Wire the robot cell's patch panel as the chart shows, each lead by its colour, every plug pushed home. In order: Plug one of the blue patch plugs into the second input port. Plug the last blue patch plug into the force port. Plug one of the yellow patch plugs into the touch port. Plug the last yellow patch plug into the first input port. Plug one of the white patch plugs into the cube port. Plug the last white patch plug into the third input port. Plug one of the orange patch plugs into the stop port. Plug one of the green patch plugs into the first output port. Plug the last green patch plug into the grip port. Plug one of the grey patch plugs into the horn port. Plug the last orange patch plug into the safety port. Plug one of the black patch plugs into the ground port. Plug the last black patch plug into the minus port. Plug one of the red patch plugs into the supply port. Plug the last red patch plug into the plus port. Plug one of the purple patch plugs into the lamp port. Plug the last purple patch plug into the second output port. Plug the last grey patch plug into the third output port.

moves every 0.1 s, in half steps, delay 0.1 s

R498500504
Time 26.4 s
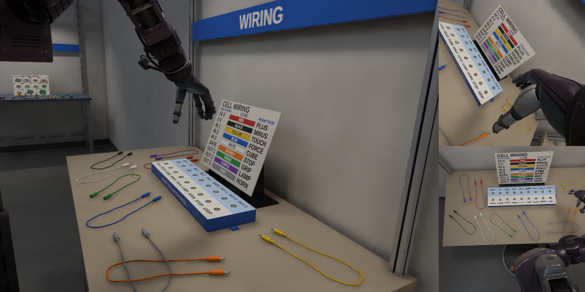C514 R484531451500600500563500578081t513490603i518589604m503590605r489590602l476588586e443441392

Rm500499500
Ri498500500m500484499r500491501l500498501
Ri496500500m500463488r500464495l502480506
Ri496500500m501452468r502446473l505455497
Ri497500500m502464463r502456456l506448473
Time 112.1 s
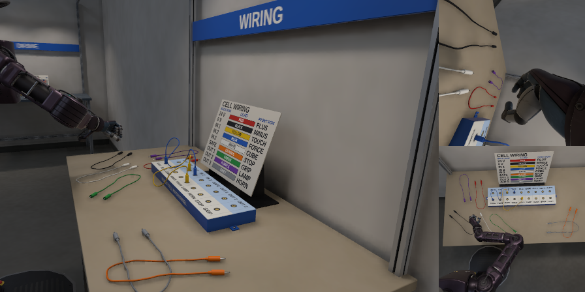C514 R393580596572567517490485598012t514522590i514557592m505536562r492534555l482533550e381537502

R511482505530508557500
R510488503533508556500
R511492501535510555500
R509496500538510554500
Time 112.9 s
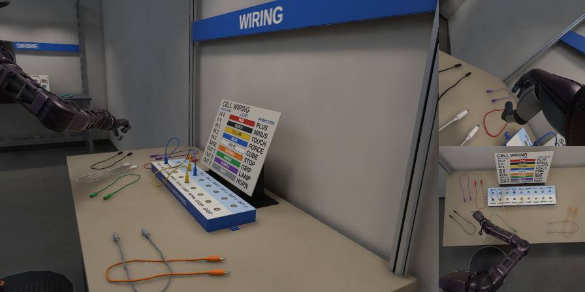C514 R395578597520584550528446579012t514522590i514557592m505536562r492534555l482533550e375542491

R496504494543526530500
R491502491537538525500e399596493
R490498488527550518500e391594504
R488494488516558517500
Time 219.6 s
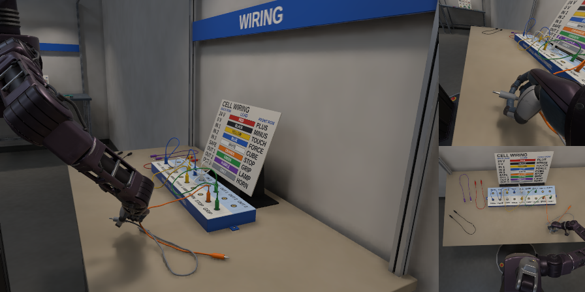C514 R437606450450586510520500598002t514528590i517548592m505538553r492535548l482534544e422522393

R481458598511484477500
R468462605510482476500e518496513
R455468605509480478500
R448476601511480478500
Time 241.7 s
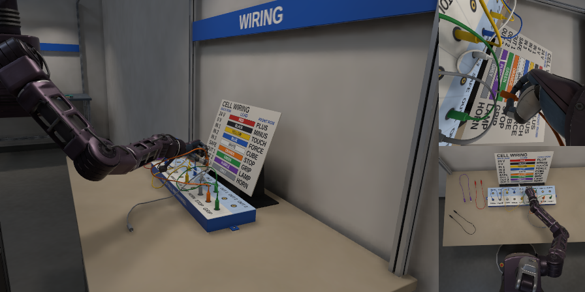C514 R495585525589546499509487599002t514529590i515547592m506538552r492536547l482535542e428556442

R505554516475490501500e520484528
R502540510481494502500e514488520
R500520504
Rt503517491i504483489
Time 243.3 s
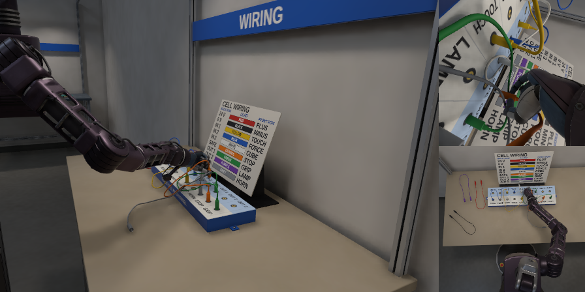C514 R496593527588547497504500600003t514528590i516548593m506538552r492536546l482535542e431554446

hold
hold
hold
hold
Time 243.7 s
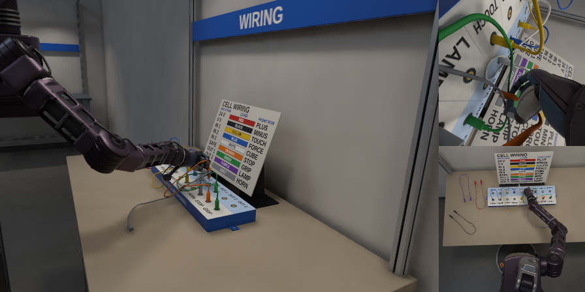C514 R496593527588547497504500600003t514528590i516548593m506538552r492536546l482535542e431554446

hold
hold
hold
hold
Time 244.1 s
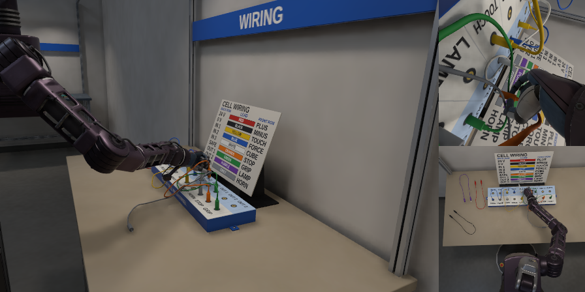C514 R496593527588547497504500600003t514528590i516548593m506538552r492536546l482535542e431554446

hold
hold
hold
hold
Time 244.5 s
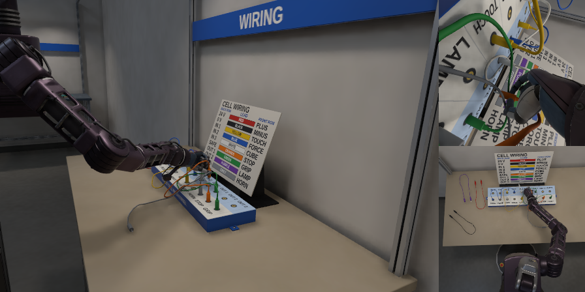C514 R496593527588547497504500600003t514528590i516548593m506538552r492536546l482535542e431554446

hold
hold
hold
hold
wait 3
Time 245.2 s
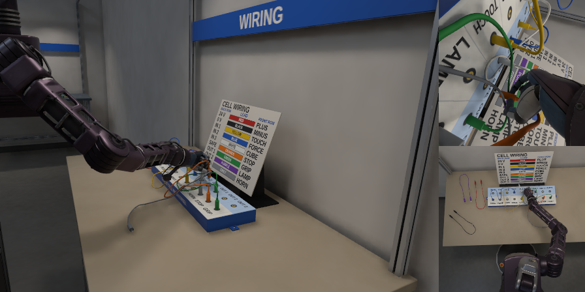C514 R496593527588547497504500600003t514528590i516548593m506538552r492536546l482535542e431554446

hold
hold
hold
hold
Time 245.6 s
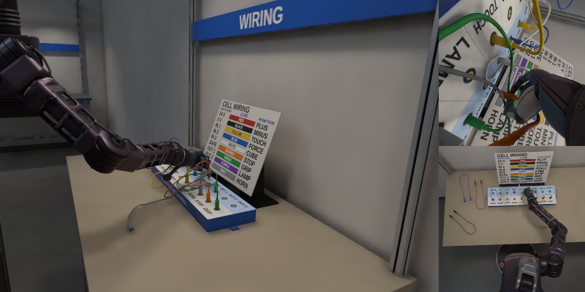C514 R496593527588547497504500600003t514528590i516548593m506538552r492536546l482535542e431554446

hold
hold
hold
hold
hold
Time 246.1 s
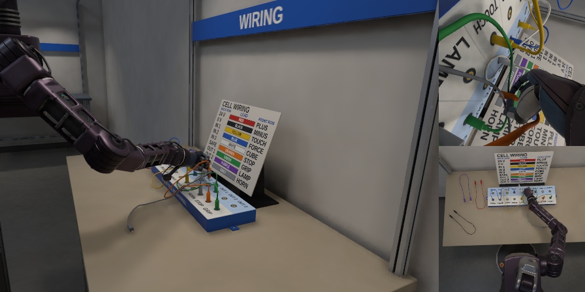C514 R496593527588547497504500600003t514528590i516548593m506538552r492536546l482535542e431554446

hold
hold
hold
hold
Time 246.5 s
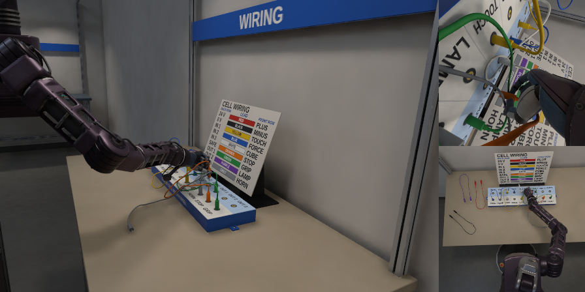C514 R496593527588547497504500600003t514528590i516548593m506538552r492536546l482535542e431554446

hold
hold
hold
hold
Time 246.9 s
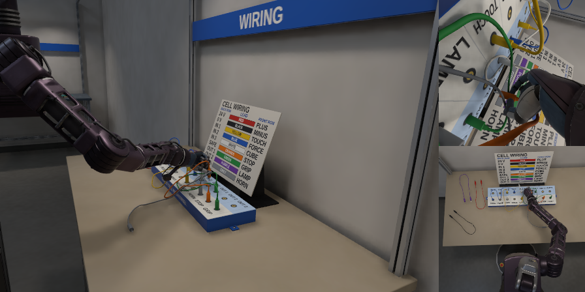C514 R496593527588547497504500600003t514528590i516548593m506538552r492536546l482535542e431554446

hold
hold
hold
hold
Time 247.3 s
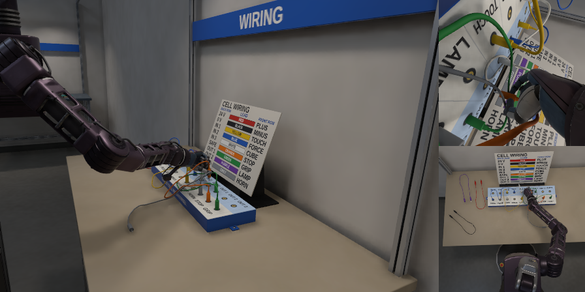C514 R496593527588547497504500600003t514528590i516548593m506538552r492536546l482535542e431554446

hold
hold
hold
hold
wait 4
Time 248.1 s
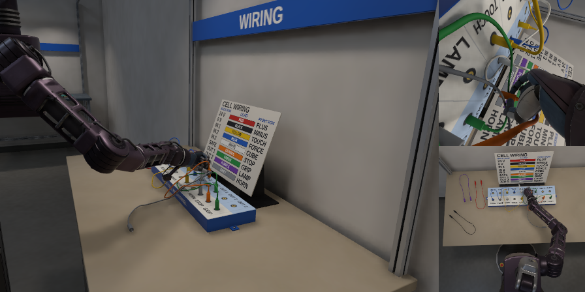C514 R496593527588547497504500600003t514528590i516548593m506538552r492536546l482535542e431554446

hold
R493512505
R489522508
R489522508
hold
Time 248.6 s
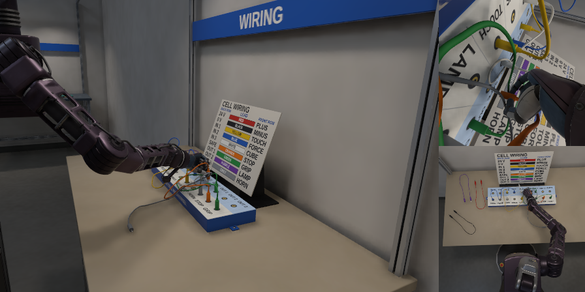C514 R495596528588547497504500600003t514528590i516548593m506538552r492536546l482535542e429556448

hold
hold
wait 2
R498504499
R498508499
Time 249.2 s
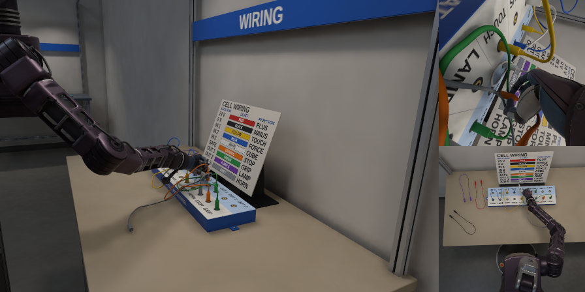C514 R495596528588547497504500600003t514528590i516548593m506538552r492536546l482535542e429556448

R498510499
R497508501
R497506501
R497504501
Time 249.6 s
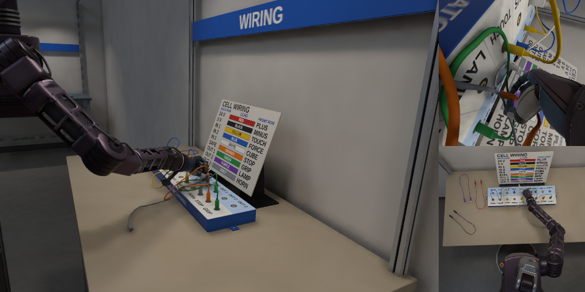C514 R495598528588547497504500600003t514528590i516548593m506538552r492536546l482535542e428557448

R498506499t502510495i501489493
R500508500t503512495i502487492
Rt503514493i502485490r500500501
Rt504516492i502484489
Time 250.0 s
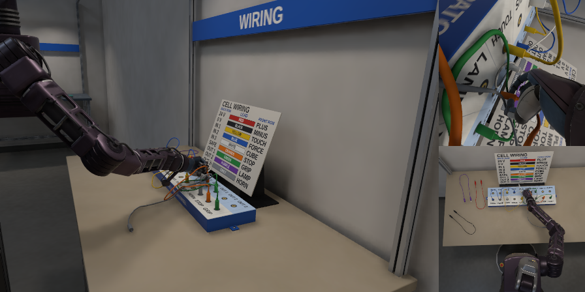C514 R495599528588547497504500600002t513528590i516548592m506538552r492536546l482535542e428557449

Rt504518491i504483488
Rt505519489i505481486
hold
Ri504481487
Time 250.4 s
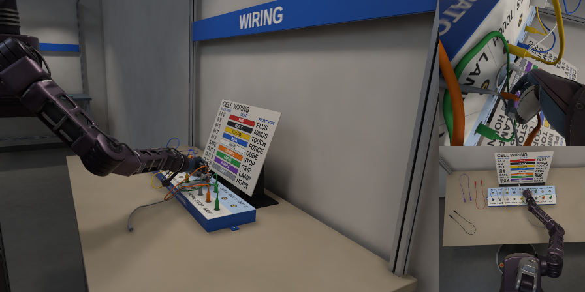C514 R495599528588547497504500600002t512529590i515547592m506538552r492536547l482535542e428557449

hold
hold
R498498499
R500492500
R503490504
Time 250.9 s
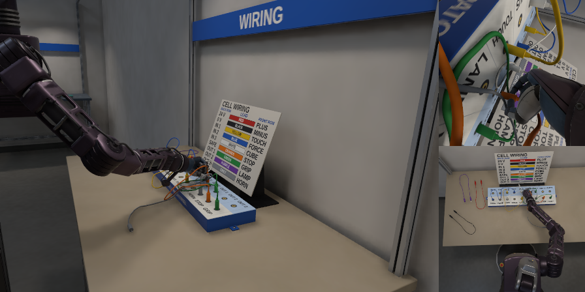C514 R495598527588547497504500600002t513528590i516547592m506538552r492536547l482535542e428557448

R504492506t503515492i503485490r500500499
R502498505t503511495i502489494
Rt503510496i502490495
R499502502
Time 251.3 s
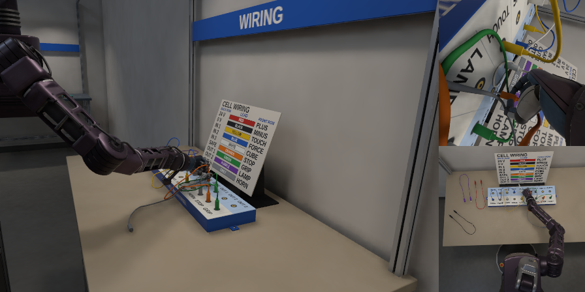C514 R495598528588547497504500600002t514528590i516547593m506538552r492536546l482535542e429556449

R497504501t502510496i501490494
R497506501
R497506501
R499504502
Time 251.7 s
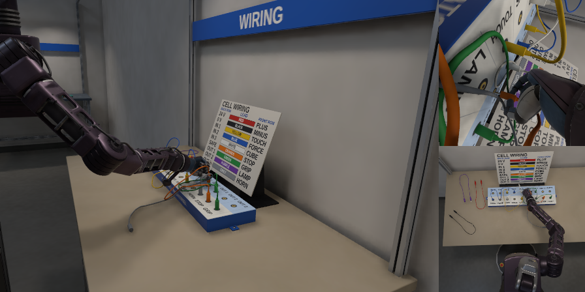C514 R495599528588547497504500600003t513528591i515547593m506538552r492536546l482535542e428557449

R499504502
hold
hold
Rt502511495i502489493
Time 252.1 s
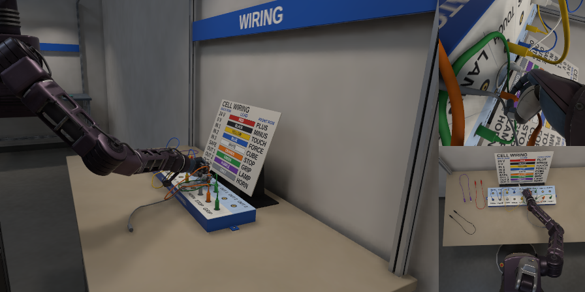C514 R495599528588547497504500600003t513528590i515547593m506538552r492536546l482535542e428557450

Rt503513494i503487492
Rt503515492i502485490
Rt503517491i502484489
Rt503512494i502488492
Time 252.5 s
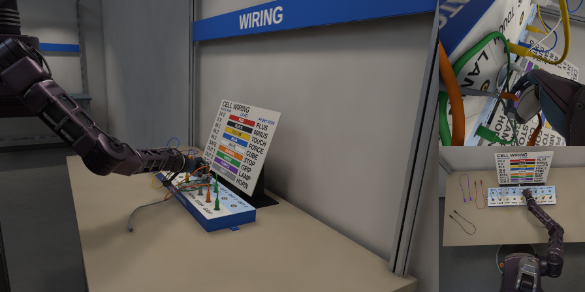C514 R495599528588547497504500600002t513528590i516547592m506538552r492536546l482535542e428557450

Rt503510496i502490494
hold
R500502500t503513494i502487492
R502506496t502510495i502490494
R503510495t502512494i502488493
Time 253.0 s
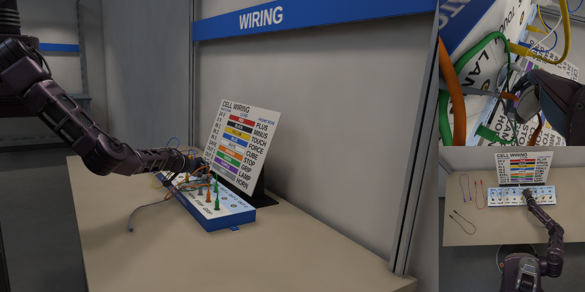C514 R496599528588547497504500600003t513528590i516547592m506538552r492536546l482535542e428557450

R502514496t503514493i502486491
R499516497t503516492i502485490
R499518497t503517491i502483489
R499522497t504519489i503482487
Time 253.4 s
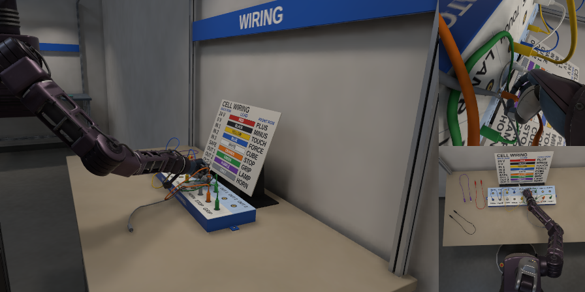C514 R496601528588547497504499600002t512528590i516547592m506538552r492536546l482535542e427558450

R501524498t504520489i504481487
R501524498
R501522498
hold
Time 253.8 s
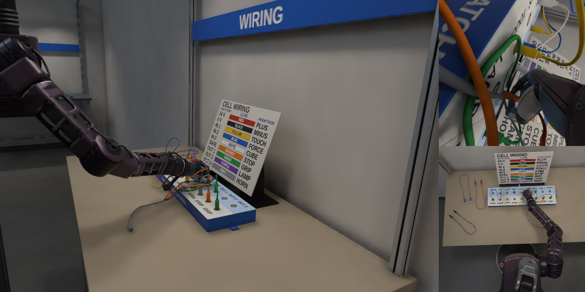C514 R496603528588547497504499600001t511529589i516547592m506538552r492536546l482535542e426559451

hold
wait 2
R500502500
R500494500t506519490i504482487
R500494500t505513493i503487491m500499503r500499501l500500501
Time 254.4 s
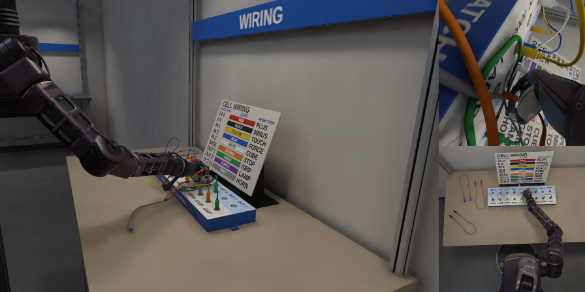C514 R495602528588547497504499600002t512529590i516547592m506538552r492536546l482535542e427558451

Rt503503499i500499497m500498506r500499503l501499504
Rt502495501i499508500m500499509r500498507l501497505
Rt501494501i499509500r500499505l500498506
R498498504t501493501i499509500m500500504
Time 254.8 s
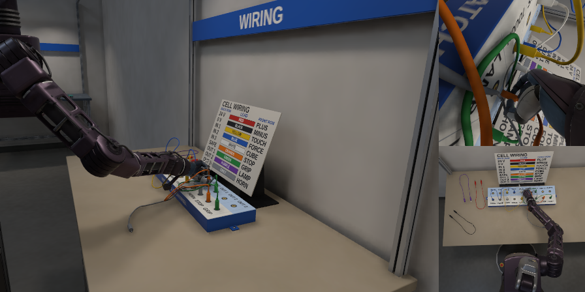C514 R496602527588547497504500600007t514525590i515553591m506537560r492534552l483532547e427558450

Rt500496500i499505500r500500502
Rt500499500i500501500m500500501l500500501
R497498501t500501500r500500502
R497494501r500500502
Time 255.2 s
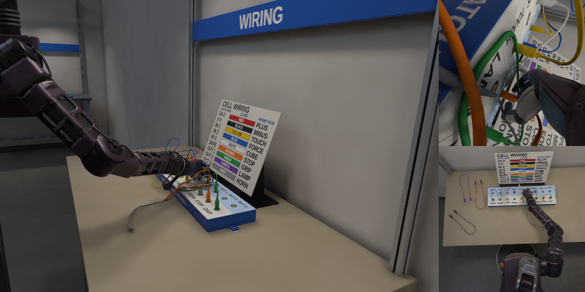C514 R496602528588547497504500600013t514522591i514557591m506537562r492534554l482532550e427558450

R498492499i500499500
R500488500r500500502
R500488500
Rr499500501
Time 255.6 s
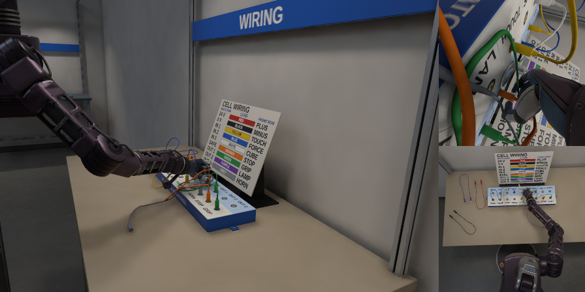C514 R496600527588547497504500600012t514523591i514556591m506537562r492534556l482532550e428557450

hold
hold
hold
hold
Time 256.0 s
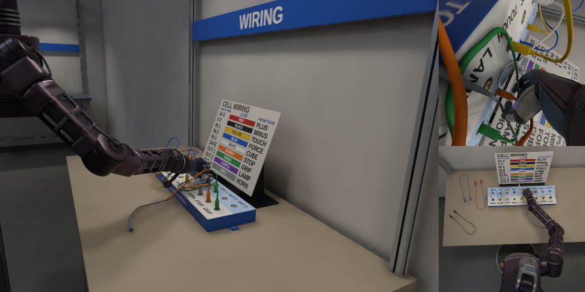C514 R496600527588547497504500600012t514523591i514556591m506537562r491534556l482532550e428557449

Rt500499500i500501500
hold
R488492501r501499500
R472482502
R461466503
R454448502r500500499
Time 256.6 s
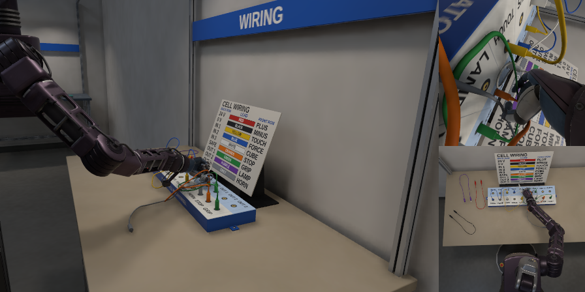C514 R493598528588547497504500600013t514522591i514557591m506537562r492533556l482532550e428557447

R457430501r500501499
R461422503e520476472
R470436503
R483464503
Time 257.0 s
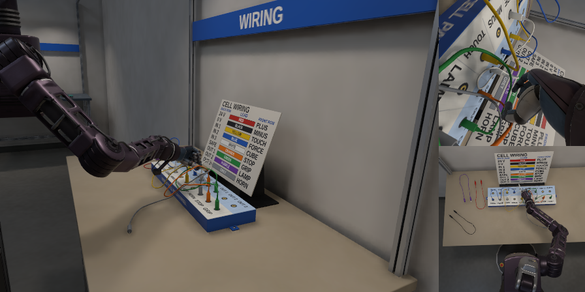C514 R485585528588547497504500600013t514522591i514557591m506537562r492534555l482532550e431554442

hold
R499498502
hold
hold
R491496496510510507500
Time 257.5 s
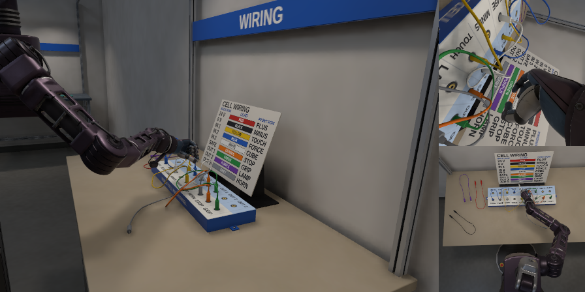C514 R484582528588547497504500600013t514522591i514557591m506537562r492534555l482532550e431553442

R486492488519520516500
R479490479529530523500
R477490471534536526500
R473492464539538526500
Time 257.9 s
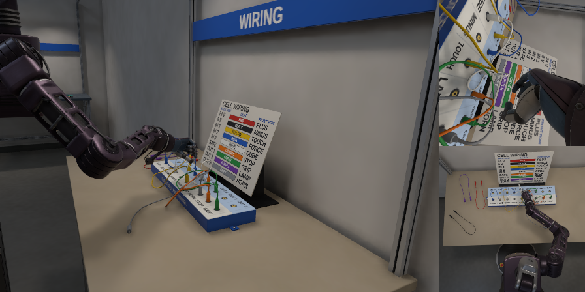C514 R481581524580559491521486597013t514522591i514557591m506537562r492534555l482532550e427557440

R473492460540538527500
R475494456541536525500
R480494454540536522500
R485496457539534519500
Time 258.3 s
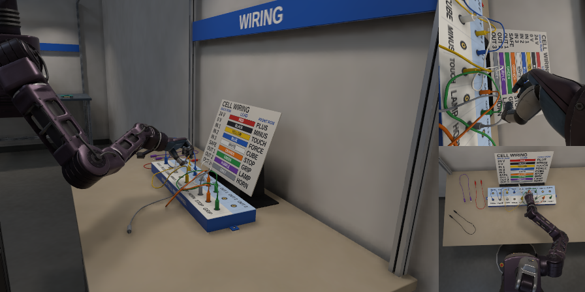C514 R476581516566574492547467582013t514522591i514557591m506537562r492534555l482532550e419562436

R489498463536530518500e467516481
R492498471529526514500e473512487
R496498480522522511500e481510493
R498500490513514506500
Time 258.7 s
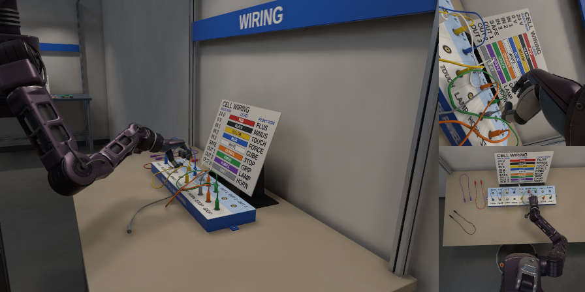C514 R475580510557582497564458564013t514522591i514557591m506537562r492534555l482532550e413565433

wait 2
R497500501500500500500
hold
B500502503
R499498502 B500509510
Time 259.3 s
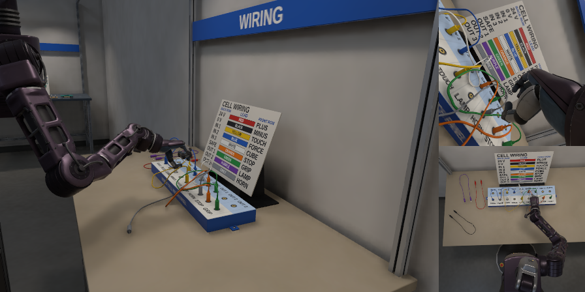C514 R474581509556583497566457561013t514522591i514557591m506537562r492534555l482532550e413566433

B500520522
B499532534
B498542545
B497551555
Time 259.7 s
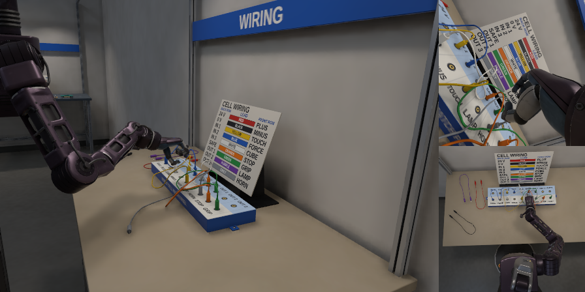C514 R468581526556583502562457566013t514522591i514557591m506537562r492534555l482532550e411566450

B497558564
B496563570
B495568576
B495570578
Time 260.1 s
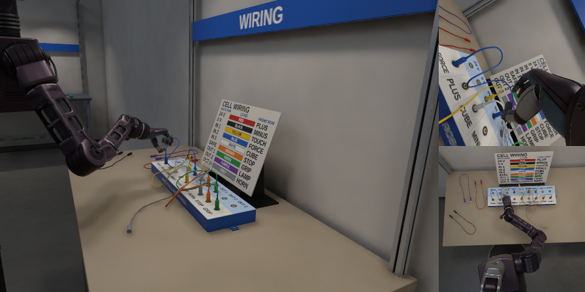C514 R444581570555583512549457576013t514522591i514557591m506537562r492534555l482532550e401566485

B495572579
B495571577
B495568574
B496563570
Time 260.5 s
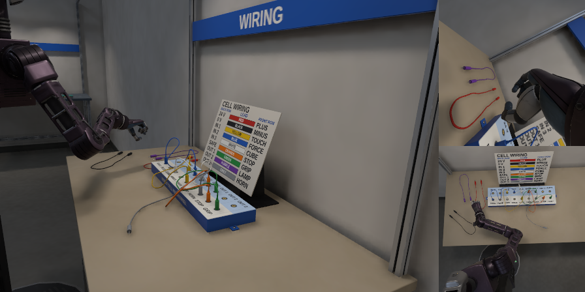C514 R405581615551583523531457585013t514522591i514557591m506537562r492534555l482532550e383566522

B496558564
B497549554
B498541545
B499531534
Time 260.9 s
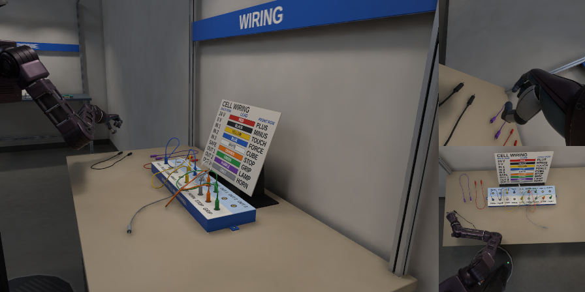C514 R368581643546583532516457589013t514522591i514557591m506537562r492534555l482532550e364566546

B499520522
R504500497 B500509510
hold
hold
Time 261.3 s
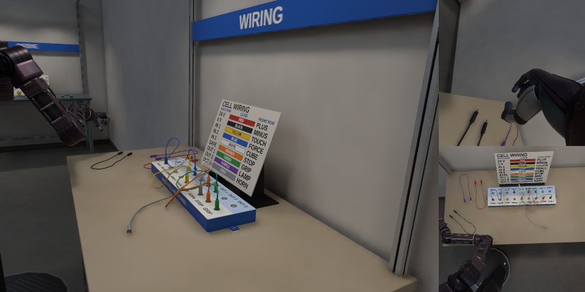C514 R355580650545583534511457590013t514522591i514557591m506537562r492534555l482532550e359566552

hold
hold
hold
R504498496505512512500
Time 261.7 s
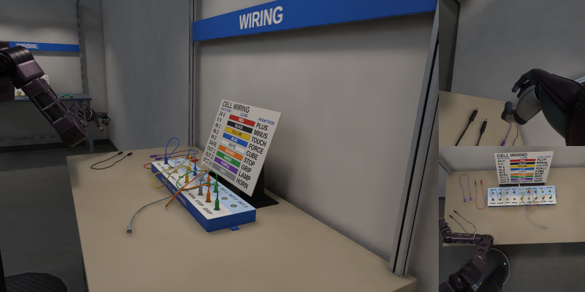C514 R356581650544583534511457590013t514522591i514557591m506537562r492534555l482532550e359566552

R513500491512524526500
R521502490517536537500
R523502494520542541500
R527504500523548545500
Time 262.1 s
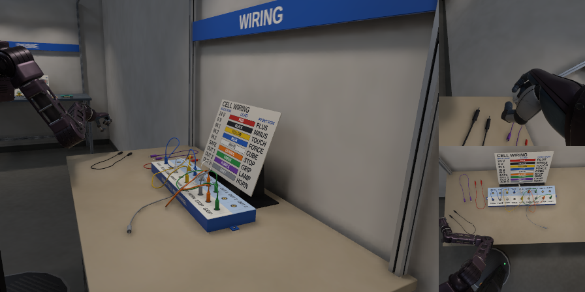C514 R359581649535587535532454583013t514522591i514557591m506537562r492534555l482532550e353569550

R530506503523550545500
R531510504524550541500
R531512504523550538500e454514520
R535516502523552538500
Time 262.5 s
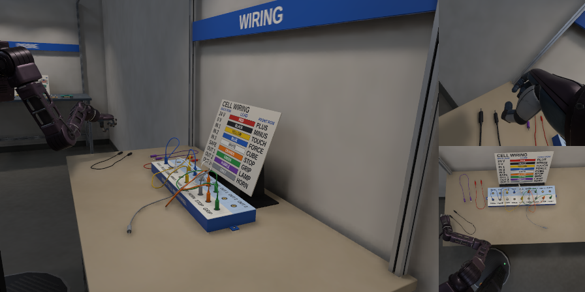C514 R364582649521590539569458559013t514522591i514557591m506537562r492534555l482532550e344573553

R537520498524552537500
R537526494523552536500
R534534490522554533500
R531546486519556534500
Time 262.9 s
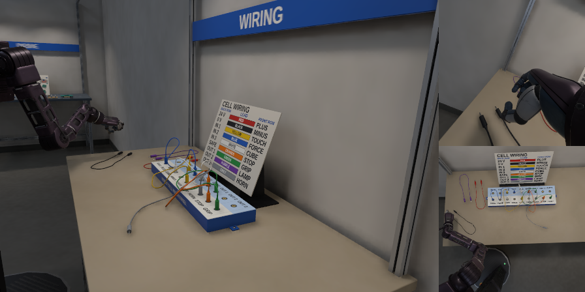C514 R371587649514587547592472526013t514522591i514557591m506537562r492534555l482532550e335574557

R528556485518556531500
R519564485513550529500e466500523
R513566487508542524500i500499500
R505560489502532519500
